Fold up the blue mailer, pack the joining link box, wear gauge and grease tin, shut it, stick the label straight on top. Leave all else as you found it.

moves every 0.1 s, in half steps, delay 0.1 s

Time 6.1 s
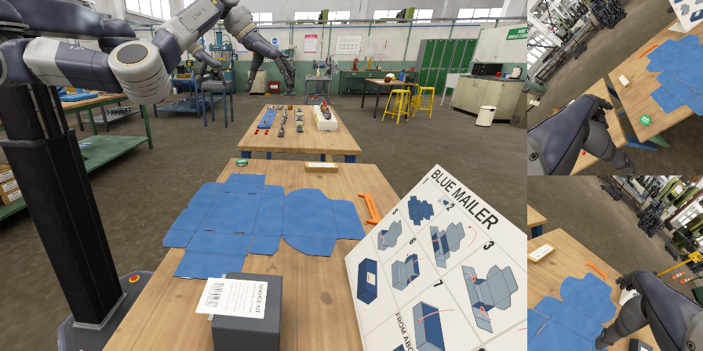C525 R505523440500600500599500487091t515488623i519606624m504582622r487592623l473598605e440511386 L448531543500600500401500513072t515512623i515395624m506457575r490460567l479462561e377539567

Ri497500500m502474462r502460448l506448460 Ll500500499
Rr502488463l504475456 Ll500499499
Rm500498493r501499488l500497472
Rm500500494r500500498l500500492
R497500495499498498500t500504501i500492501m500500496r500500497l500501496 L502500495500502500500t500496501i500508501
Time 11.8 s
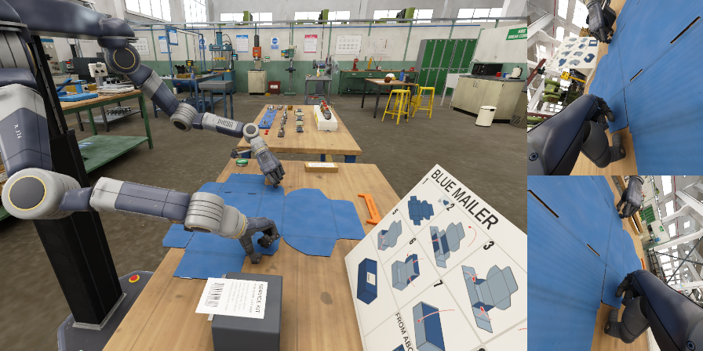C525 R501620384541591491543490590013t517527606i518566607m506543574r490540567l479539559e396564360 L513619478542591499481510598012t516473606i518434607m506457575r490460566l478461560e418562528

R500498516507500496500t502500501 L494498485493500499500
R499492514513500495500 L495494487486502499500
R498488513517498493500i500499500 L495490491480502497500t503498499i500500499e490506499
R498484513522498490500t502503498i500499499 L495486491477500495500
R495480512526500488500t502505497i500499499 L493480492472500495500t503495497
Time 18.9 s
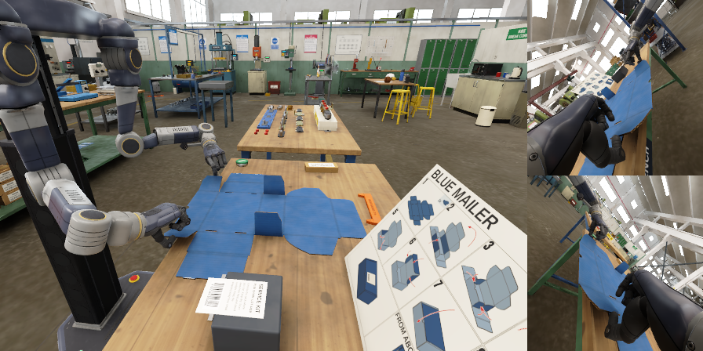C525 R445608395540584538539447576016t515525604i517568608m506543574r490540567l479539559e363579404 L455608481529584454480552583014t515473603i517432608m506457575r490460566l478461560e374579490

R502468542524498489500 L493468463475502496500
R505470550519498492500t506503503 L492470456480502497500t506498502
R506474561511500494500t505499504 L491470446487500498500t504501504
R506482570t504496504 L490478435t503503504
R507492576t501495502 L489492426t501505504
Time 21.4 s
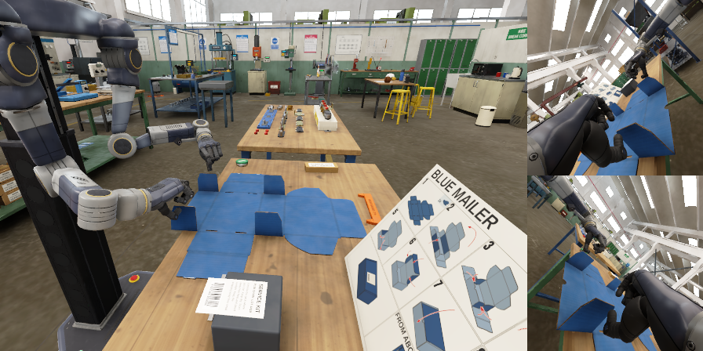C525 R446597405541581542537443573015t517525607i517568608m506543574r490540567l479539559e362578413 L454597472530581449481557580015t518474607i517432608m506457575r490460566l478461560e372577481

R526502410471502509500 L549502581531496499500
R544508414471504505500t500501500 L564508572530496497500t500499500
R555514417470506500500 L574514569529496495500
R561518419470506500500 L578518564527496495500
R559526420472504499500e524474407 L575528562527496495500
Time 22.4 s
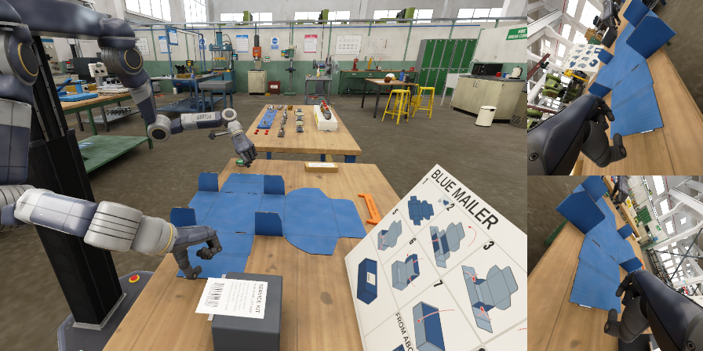C525 R469612361535594497545486588014t517527607i517568608m506543574r490540567l479539559e370573364 L486612509535594495477514596014t517473606i517433608m506457575r490460566l478461560e390573528

R500536500 L499536498
R498524508 L495524491
R499514510 L495514491
hold
Rt501500500
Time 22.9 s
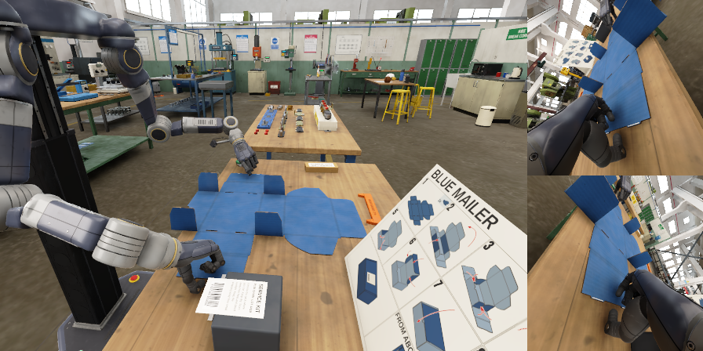C525 R469619361536593495545488589014t516527606i517568608m506543574r490540567l479539559e371573365 L487619508536593497477512597013t517473606i517432608m506457575r490460566l478461560e391574527

hold
hold
R502504512 L499502489
R505502522t502500501 L498502480
R505502522 L497502481t501500501
R505502518i500499500 L497502486
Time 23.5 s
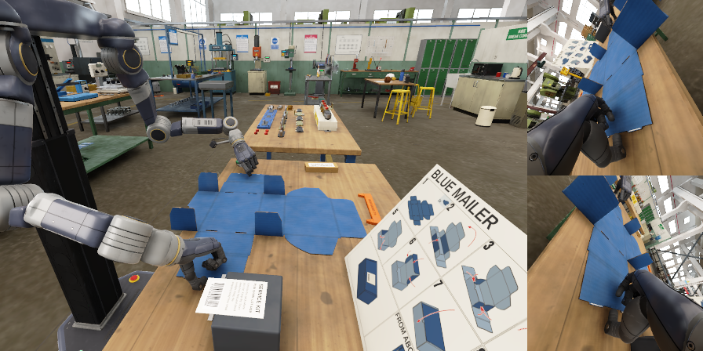C525 R470619364536593495545488589013t517527606i517567608m506543574r490540567l479539559e372573366 L487619506536593497477512597013t517473606i517432608m506457575r490460566l478461560e391574526

R502498512508498498500 L496496489493498499500t501500501
R501492513513498495500 L496490489485500497500e495500503
R500486512519500492500 L497486490479500495500t502498499
R499482510523500488500t502503498 L498482492477500495500t502496498
R496480509527500487500t502504497 L495478491472500495500t502495497
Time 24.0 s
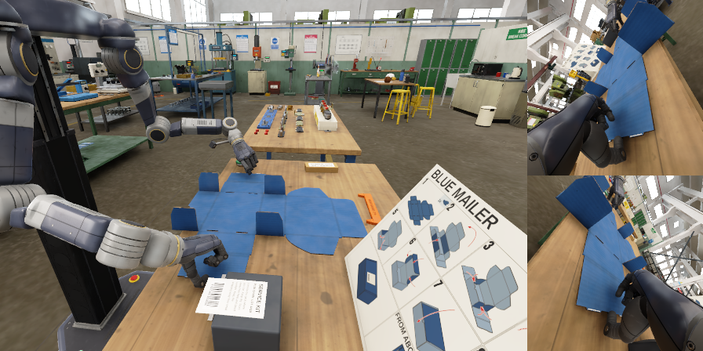C525 R471617365540592504544478587016t517524609i517567608m506543574r490540567l479539559e372574366 L487617505538592488477522595018t516477609i517432608m506457575r490460566l478461560e390574526

R495478512529498486500t502505497 L492476490469502494500t503494496
R497472515531498485500t503506496 L493472488467502493500t503493496
R499468519531500485500t504507496e498500501 L495468482466500491500t504492496
R498464526529500486500 L494464476468500492500t505492497
R499464532527498487500t504507498 L493464470472502495500t505492497
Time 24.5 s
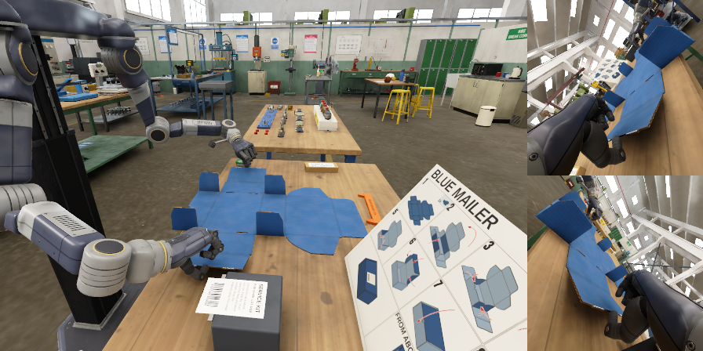C525 R471609366552582525539451578015t515525606i517567608m506543574r490540567l479539559e371574366 L487609503545582464479549585016t515476606i517432608m506457575r490460566l478461560e389574526

R501464543524498489500t505506498 L491464459473502497500t506492497
R501466552522498490500 L490464448477502495500
R503470567515498494500 L488470436485500497500t506497501
R505478579t505500502 L488478424t505500503
R506496586t504498504 L487494418t503503504
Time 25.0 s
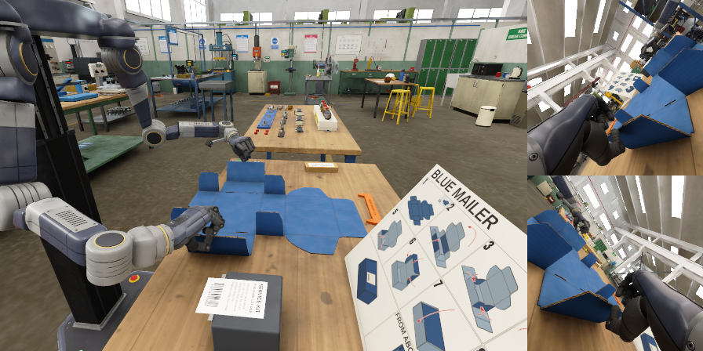C525 R473599379557572539534436569007t518533601i517567608m506543574r490540567l479539559e370576371 L486599491547572450482564575007t519466601i517432608m506457575r490460566l478461560e387576520

R507512583t503496505 L488512420t502505505
R506528570t501495504 L489530431t500506505
R505540554t500495503 L491540446t499506504
R501534536t499496502 L493534467
R500516516t498497502 L497518486t498504501
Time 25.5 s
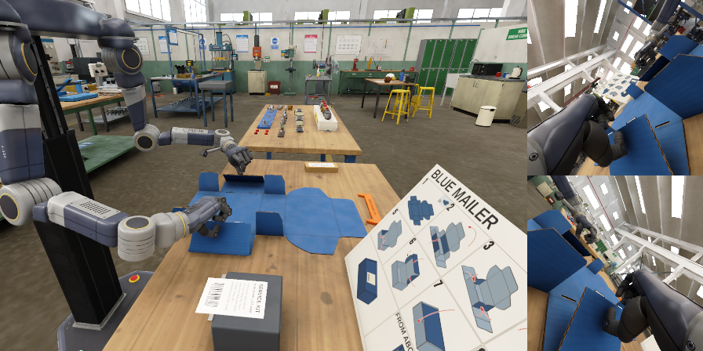C525 R475605397557572539534436569013t520527607i517567608m506543574r490540567l479539559e368578381 L483605473547572449482564575013t520472607i517432608m506457575r490460566l478461560e383579511

R498490488 L501492513
R495470462t498499500 L503468539t498502500e506498524
R493450442495500503500t498500500e502494467 L507448558507500501500
R492438436488500507500e505488454 L508438564515502503500
R494436439476500511500t499501499 L509436559523500505500
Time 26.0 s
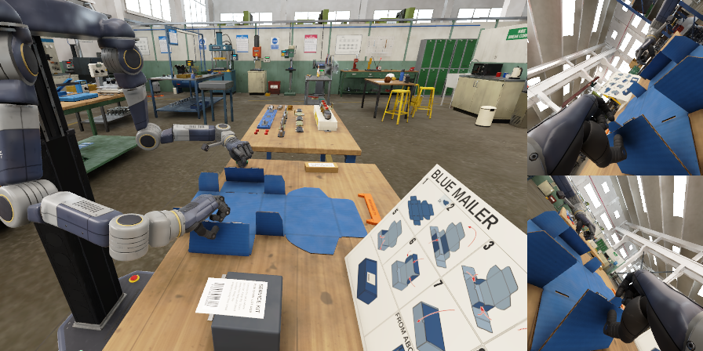C525 R474599389556574537535438570015t517525608i517567608m506543574r490540567l479539559e368578378 L484598481547574452481561577016t517475608i517432608m506457575r490460566l478461560e383578514

R497440449471500514500 L510440552529500507500t500499499
R499462469480500509500t500501499 L506462531521500505500t500498499
hold
hold
hold
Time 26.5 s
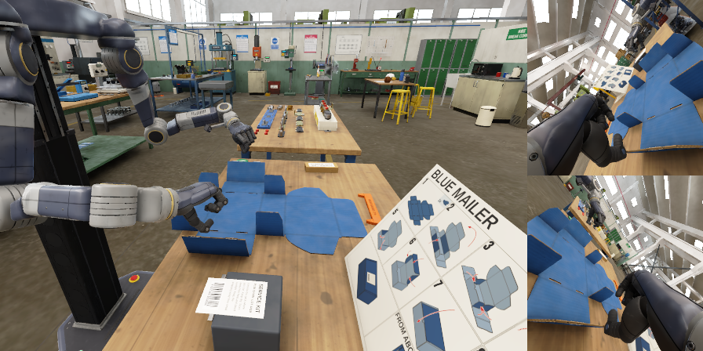C525 R473589379551583524539453579014t517526607i517567608m506543574r490540567l479539559e370575369 L486589491543583465479547586014t517474607i517432608m506457575r490460566l478461560e388575524

hold
hold
L497500499
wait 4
Re508506514
Re512508523
Re512506523
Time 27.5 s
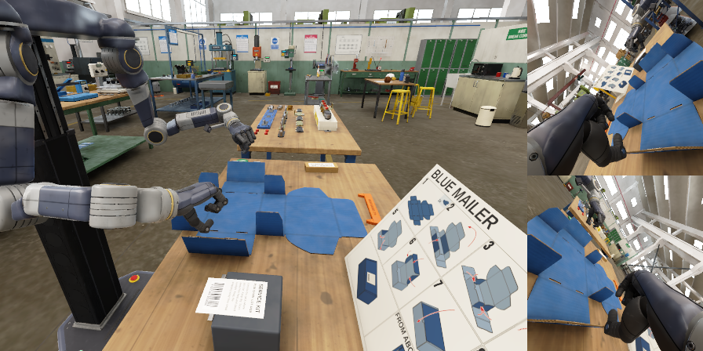C525 R474589379551583525539453579014t517526607i517567608m506543574r490540567l479539559e371575370 L486589491544583465479548586014t517474607i517432608m506457575r490460566l478461560e388576523

R497500499
hold
hold
hold
hold
R498498501 Le505504488
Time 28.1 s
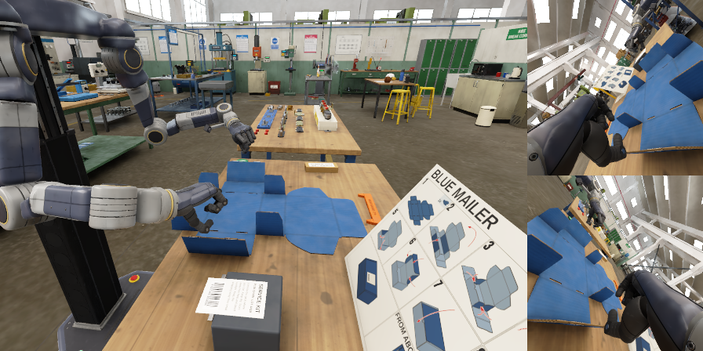C525 R473589379551583525539453579014t517526607i517567608m506543574r490540567l479539559e372576373 L486589491544583465479548586014t517474607i517432608m506457575r490460566l478461560e388575523

Le506506478
Le507506476
hold
hold
L496500502
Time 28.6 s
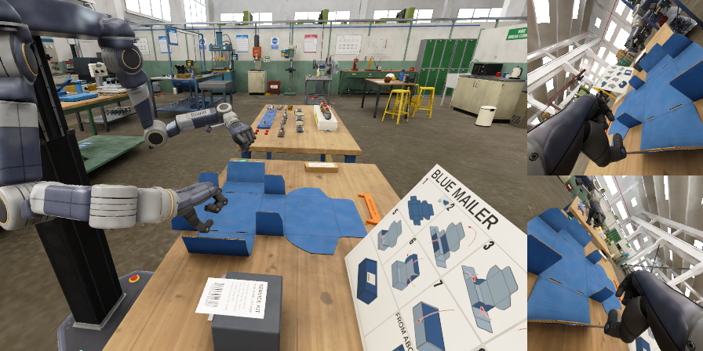C525 R473589379551583525539453579014t517526607i517567608m506543574r490540567l479539559e372576373 L486589490544583464479548585014t517474607i517432608m506457575r490460566l478461560e389577519

hold
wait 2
Li500500501
Lt500505507i499493509m500499506r500501503
Lt501518516i500479517m499491530r499500521l502504510
Lt501530516i501471514m498464546r497477548l500493535
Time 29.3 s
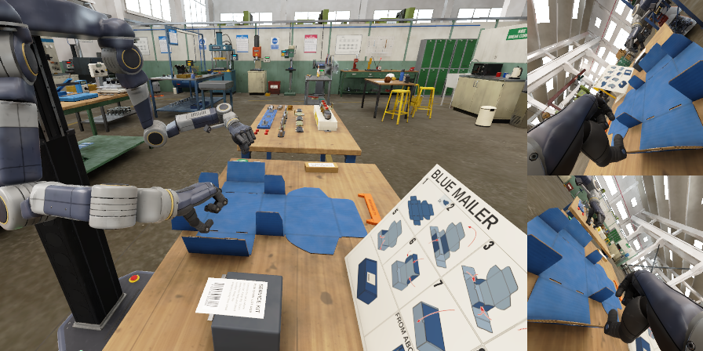C525 R473589379551583525539453579014t517526607i517567608m506543574r490540567l479539559e372576373 L486589491544583465479548585020t518477611i516427615m506457579r490461569l479461561e389577519

Lt498531508i504473505m498442539r497446550l495461547
Li503487500m499449518r498436529l491434528
Lt497509498i503493499m500472503r500461506l493449507
Lt499503499m500490500r500482498l498474494
Lr500493499l500491496
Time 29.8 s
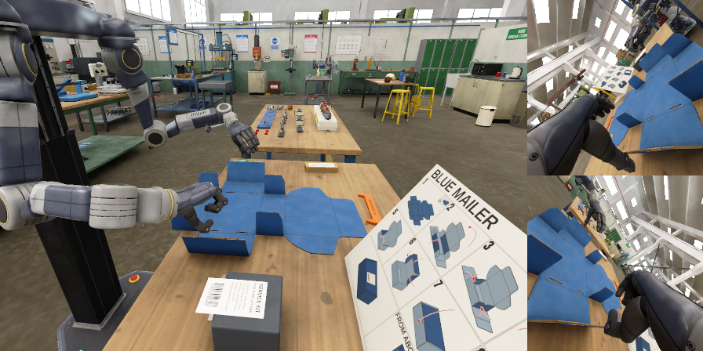C525 R473589379551583525539453579014t517526607i517567608m506543574r490540567l479539559e372576373 L486589491544583465479548586096t515511623i521394624m504395625r487398622l471400605e389577519

Ll501495497
hold
Ri500501502 Ll500498499
Rt501495507i499508510m500501506r500499503l500500501
Rt502482516i500522517m499509530r499500521l501497511
Rt499470516i501529514m498536547r496524548l499507536
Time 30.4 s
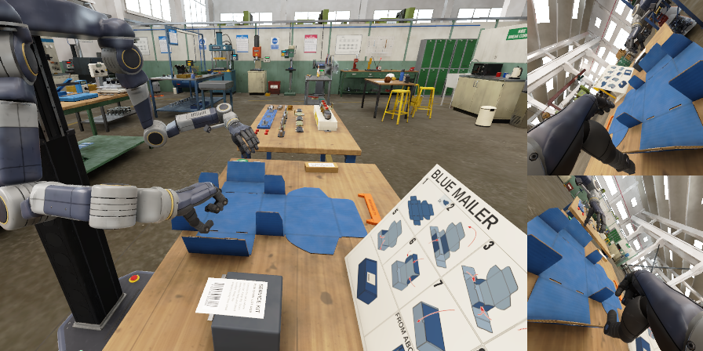C525 R473589379551583525539453579020t518523611i516573616m506544579r490539569l479539561e372576373 L486589491544583465479548586096t515512623i521394624m504394626r487393622l472396602e389577519

Rt500470508i504527504m498558539r497554550l494538547
Rt498480501i502512500m499551518r498564529l492566527
Rt498490499i503507499r501538506l494550507
Rm500510499r501519498l499527494
Rm500504500l500509496
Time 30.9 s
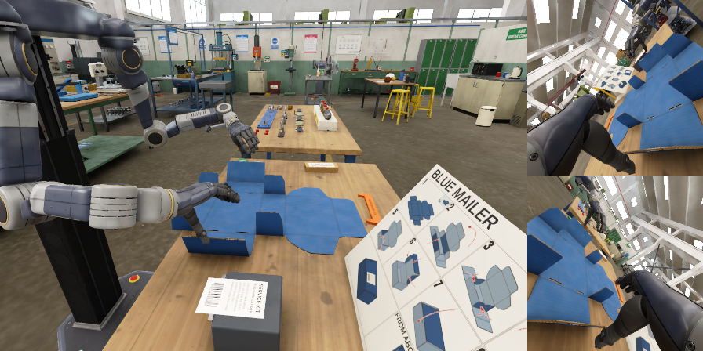C525 R473589379551583525539453579096t516489623i520604625m504604625r488601623l472598606e372576373 L486589491544583465479548585096t515512623i521394624m504394626r487393622l472396602e389577519

Rm500502500l500505497
hold
hold
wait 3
R496496489501494502500t500504501i500499500m500498500r500498500l500498501 L489498467515500507500t500496501i500502500m500501499r500502500l500501501
R495492478502486504500t500516502i500490501m500490500r500490500l500491504 L478496435532502512500t500485501i500510501m500510499r500510500l500507504
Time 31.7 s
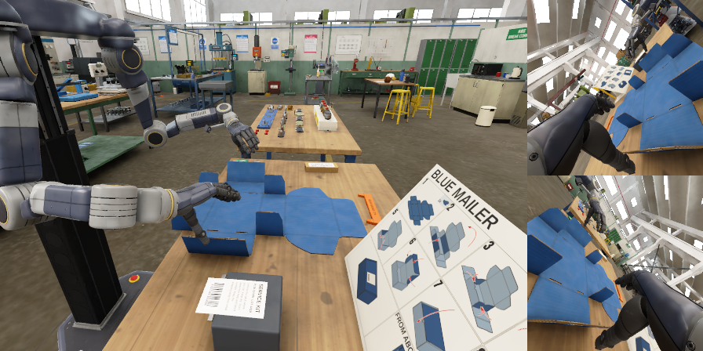C525 R473589379550583525539453579096t515488623i521604625m504607625r488607622l472602604e372576373 L486589490543584466479546586096t515512623i521394624m504394626r487393622l472396602e389577519

R494490472504482503500t500517501i500489500m500488500r500488500l500489505 L474494419537502514500t500484501i500514501m500512500r500512500l500508504
R494492472504482503500t500513500i500491499m500488500r500490499l500488503 L474494419535500515500t500487500i500514500m500513500r500511500l500508504
R495492475504482503500t500511500i500492499m500488500r500489500l500487501 L474496423535500515500t500488500i500512500m500513500r500511500l501508503
R495492478504482503500t500514500i500488500m500488500r500489500l500489500 L475498425535502513500t500486500i500512500m500512500r500511500l501508503
R495494478503482505500t500515500i500488500m500488500r500488500l500490499 L476498427532502512500t500486500i500513500m500512500r500511500l500510502
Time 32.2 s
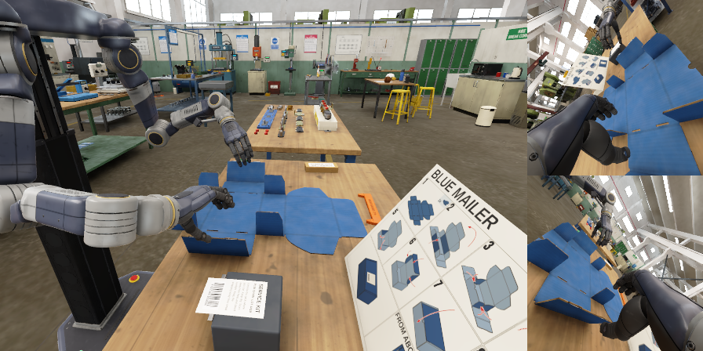C525 R472587372543583535527451583064t515509624i521588625m504588625r488590622l473581610e378571363 L479589470530595496476511596062t515490624i521415625m504413625r487411622l473408608e393576518

R495494478502484504500t500511500i500488500m500488500r500488500l500497500 L475498429530500513500t500489500i500512500m500512500r500512500l500514501
R497494481502484504500t500507500i500489500m500488500r500488500l500495500 L479496436526500511500t500492500i500510500m500512500r500512500
R496496484502486504500t500501500i500495500m500495500r500490500l500497500 L483498448521500509500t500499500i500505500m500505500r500507500l500509499
R496496489503490501500t500502500i500496500m500495500r500495500 L486500462515500506500t500498500i500503500m500504500r500506500l500503500
R495496491503492501500t500503500m500499500r500497500 L487506473506500503500t500498500i500502500m500501500l500504500
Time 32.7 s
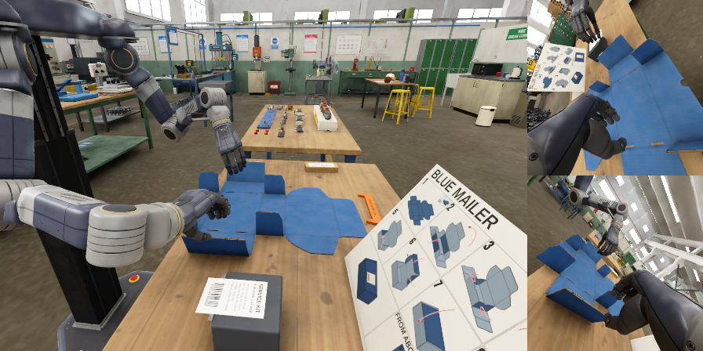C525 R471586367535583543516450585034t515523624i521572625m504573625r488571622l473572609e385565355 L474589454520596520476485596033t515477624i521430625m504428625r487427622l473425609e411570518

R497496495t501513497i500493499m500496499 L490530482503502501500t501488497i500506498m500503499
R499498498500496500500t500504499i500497500m500498500 L494558489t500497500i500502500m500501500
R497504504t499497500i500501500 L498580492500500500500t499502501i500498501
R499508507 L499590494t499506501
R499516510 L498574496i500498500
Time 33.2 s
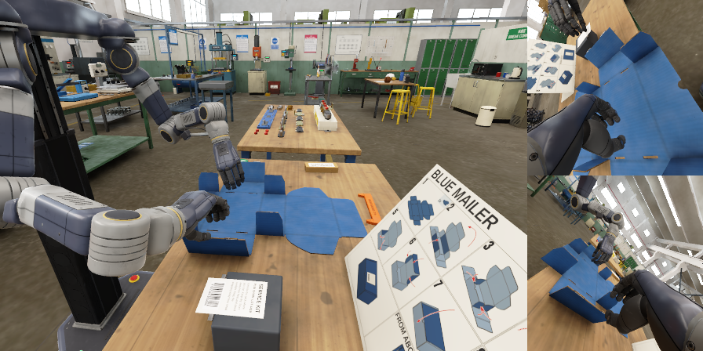C525 R471587366533583545512449585027t515527624i521568625m504569625r488570622l473572609e387563353 L473603449519595523477482596028t515474624i521432625m504430625r487430622l473428609e409572515

R500518512 L497552499
R498520513 L496534502
R499522514 L497526504
R499524514 L499516503
R501526515 L499514503
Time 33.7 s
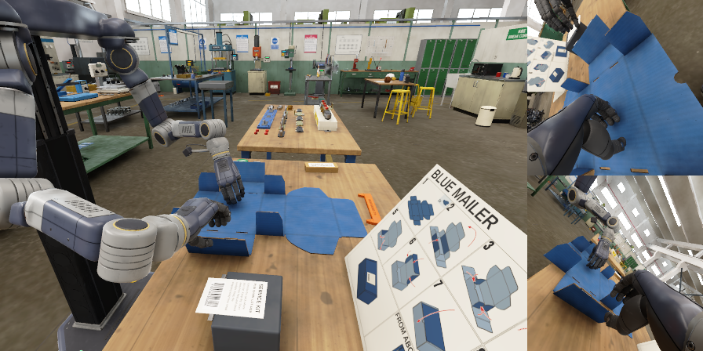C525 R471592369533583545512449585029t515525624i521569625m504569625r488570622l473572609e387565355 L472614448520595522477483596030t515476624i521433624m504430625r487430622l473428609e403574514

R503532519 L498514505501500502500
R503536521 Li501496502
R501538522 Li501495502
R500536521 Li501494502
R501522513
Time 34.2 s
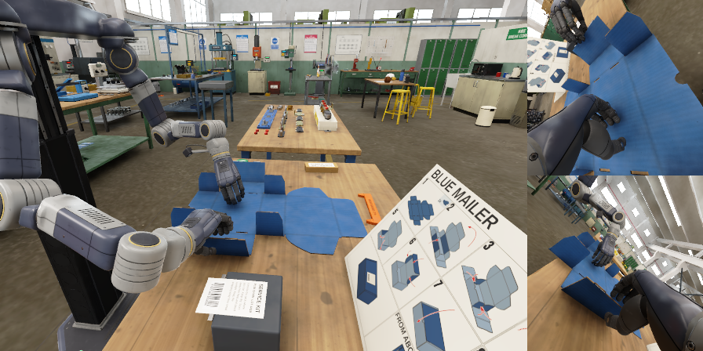C525 R471603374533583545513449585029t515525624i521569625m504569625r488570622l473572609e387567359 L472614448520596521477484596029t515476624i521434624m504430625r487430622l473428609e403575514

R501506506 Li501493502
hold
Li502492502
hold
Li502491503
Li501491503
R501496502 Li501490502
Li501489502
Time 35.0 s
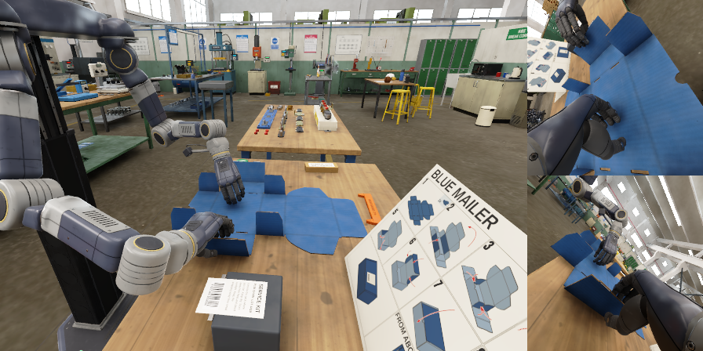C525 R471604375533583545513449585029t515525624i521569625m504569625r488570622l473572609e387567359 L473614448520596521477484596029t515476624i521433625m504430625r487430622l473428609e403575514

hold
R501500502 Li501489502
Li501488502
Rt500504500i500496500m500495500r500495500l500495500
hold
Ri500496500m500495500r500495500l500495500 Li501487502
Rt500503500i500495500m500495500r500495500l500495500
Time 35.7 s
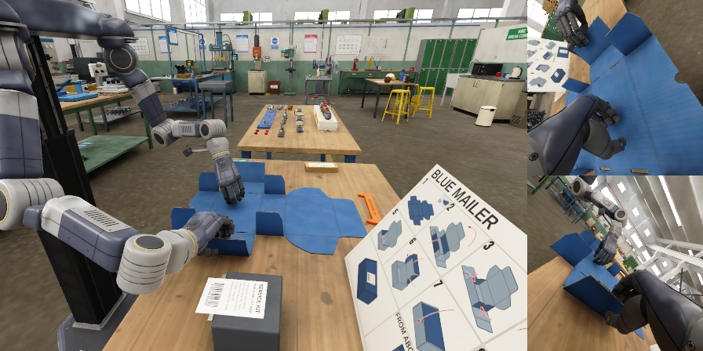C525 R472604375533583545513449585023t515528624i521566625m504565625r488566622l472568609e387567359 L472614448520596521477484596029t515476624i521433625m504430625r487430622l473428609e403575514

Rm500495500r500495500l500495500 Li501486502
Rt500503500i500495500m500495500r500494500l500495500
Rt500503500i500495500m500495500r500494500l500495500 Li501486502
Rt500503500i500495500m500495500r500494500l500495500
Rt500503500i500495500m500495500r500494500l500495500 Li501485501
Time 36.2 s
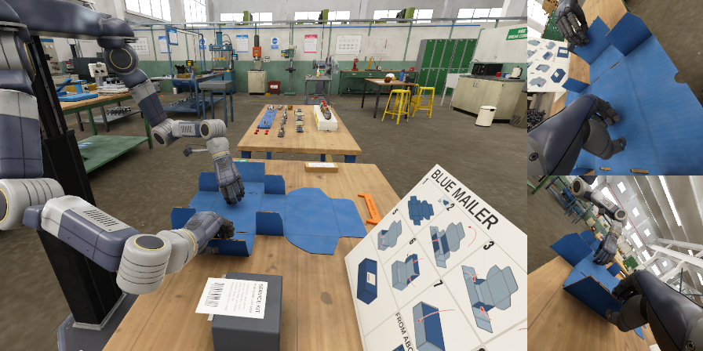C525 R472604375533583545513449585012t515531624i521560625m504558625r488558622l472560609e387567359 L472614448520596521477484596029t515476624i521432625m504430625r487430622l473428609e403575514

Rt500504501i500495500m500495500r500495500l500495500
Ri500495500m500496500l500496500
Rt500505500i500495500 Li501485502
Rt501507498i500497499m500498499r500498499l501495500
Rt502520492i499491495m500495497r500496498
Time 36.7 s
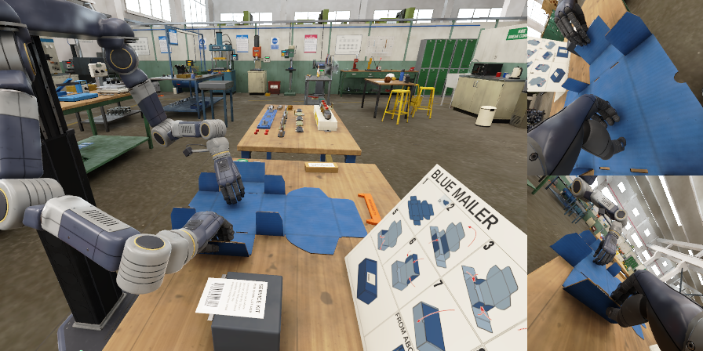C525 R472604375533583545512449585002t515535625i521552626m504552626r488552622l472554609e387567359 L472614449520596521477484596030t515476624i521431624m504430625r487430622l473428609e403575514

Rt504530486i499486492m501492495r501494497 Li501485503
Rt504532484i499486492m501491495l501498499 Li501484503
Rt504532484i498485493m501490495
hold
Li502483502
hold
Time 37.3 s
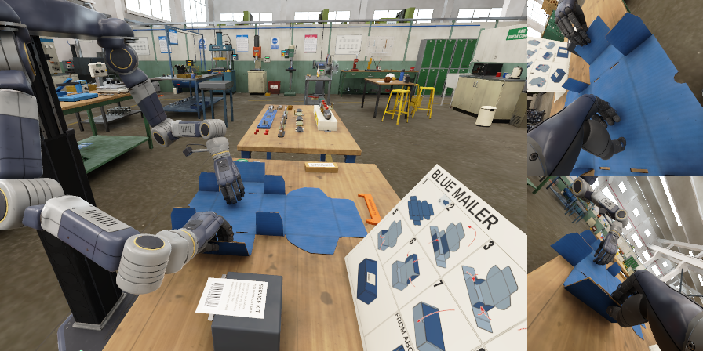C525 R472604375533583545512449585000t515538624i521549625m504550625r488551622l472550609e387567359 L472613449520596521477484596030t515476624i521432626m504430625r487430622l473428609e403575514

hold
R501480515490502503500
R502460529480502504500 Li501482501
R504454537475502505500
R504458541475502505500
R503460544474500503500e498500496 Li501482502
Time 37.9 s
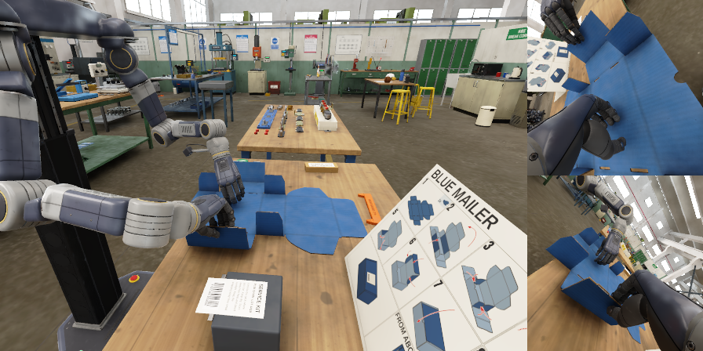C525 R472596380532589532513463592000t515537624i521549624m504550625r488552622l472551609e385568360 L472614449520596521477484596030t515476624i521431625m504430625r487430622l473428609e403575514

R505462547472500504500i499487493
R507464555471502505500
R507466562471502505500
R508472569471502505500
R509480570471502505500 Li501482502
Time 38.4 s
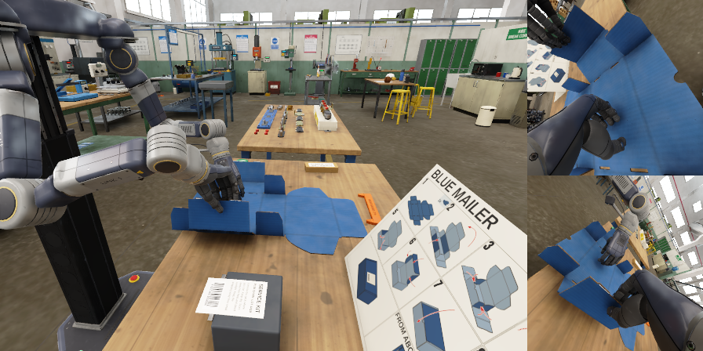C525 R473587392529596505514491599000t514536624i518548624m504550625r488552622l472553610e388567360 L472614449520596521477484596030t515476624i521431625m504430625r487430622l473428609e403575514

R510486572472502504500i501488495m500491495r501493496l502495498 Li501481502
R509492570474502503500
R507498546485502501500
hold
R502504504502502499500
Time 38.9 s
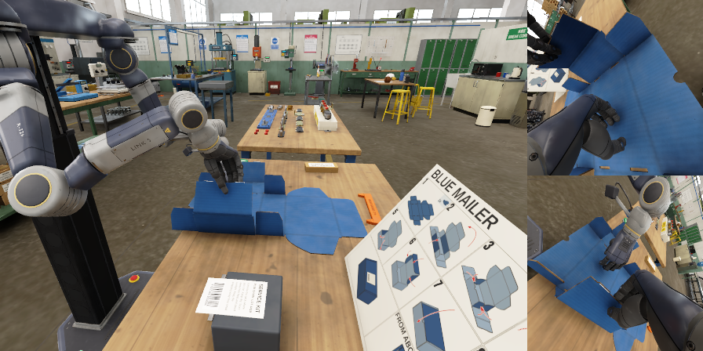C525 R475583406526595483513514598000t513536624i517548624m502550625r487553622l471554610e399562361 L472613449520596521477484596030t515476624i521431626m504430625r487430622l473428609e403575514

Li502482501
hold
Rt505526490i502490496m502493497r501495497l502495498
Rt502509498i501497499m501498499r500498499l501498500
R503506501t500499500i500501500m500501500r500501500l500501500
Rt500498500i499502500m499502500r500502500l500502500
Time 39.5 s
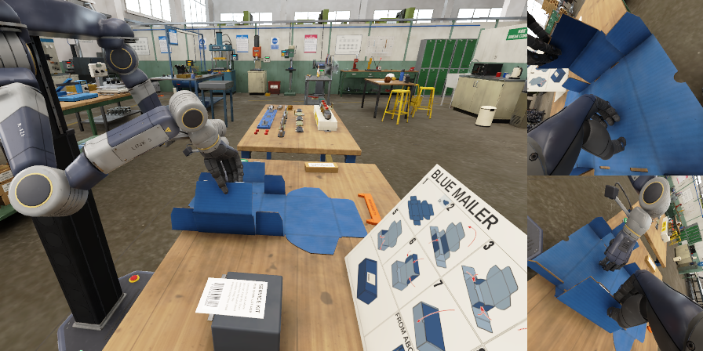C525 R475584406526595483513514598000t513535625i518549625m503551626r487554622l471554611e399562361 L472614449520596521477484596030t515476624i521431625m504430625r487430622l473428609e403575514

Rt500498499i499503499m499503499r500503500l500503500
Rt500497499i499504499m499504499r500504500l500505500
Rt501491500i500514501m499513500r500513499l500511499
Rt501481499i501522501m500519500r500515500l500519499 Li501481502
Rt502472498i502527501m500524500r499521499l500520500
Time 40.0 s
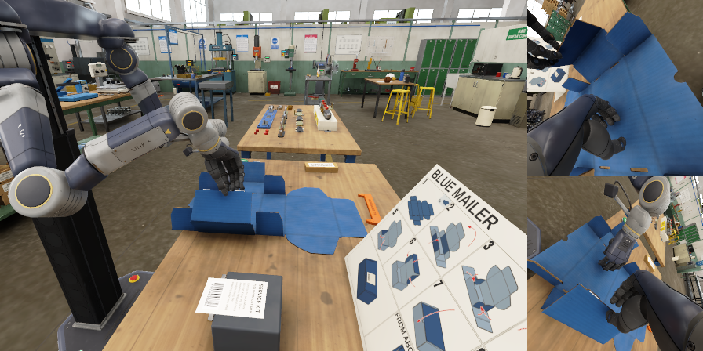C525 R475584406526595484514513598027t514522624i517564625m501565625r487568622l472568610e399563361 L473613449520596521477484596030t515476624i521431625m504430625r487430622l473428609e403575514

Rt502469497i503527500m502524500r500522500l500525498
Rt501477500i503524501m502523501r501525499l499523496
Rt500490501i502516500m502519500l501516495 Li501482502
Rt499501501i501508499r501510499l501508497
hold
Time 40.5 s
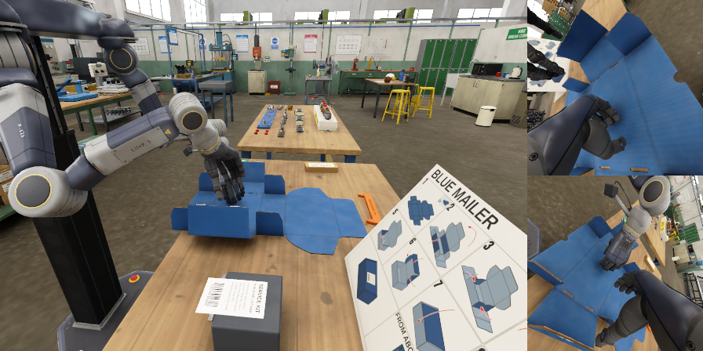C525 R475584406526595484514513598091t515491624i520597626m503597626r487598622l472598606e399563361 L472613449520596521477484596030t515476624i521431626m504430625r487430622l473428609e403575514

Ri500502500
hold
L498516501
L498512501
R500498500 L498502501
R499484503 L499476498
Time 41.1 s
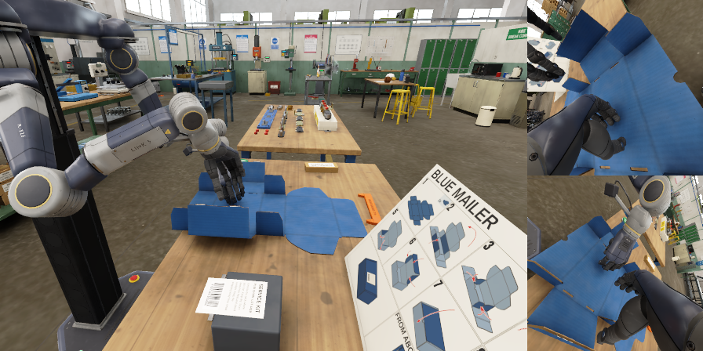C525 R475584406526595484514513598090t515494624i521600625m504599625r488600621l472599605e399563361 L472613449520596521477484596031t515476624i521430626m504430625r487430622l473428609e403575514

R499468507503500501500 L502448499i500485500
R499460510504500500500 L515426506497508499500i499506499
R497460515506502499500 L527416512491518500500i499515498
R497474520506504499500 L546416518487526501500i500515498
R497492524505508502500e505498502 L563422523485530501500
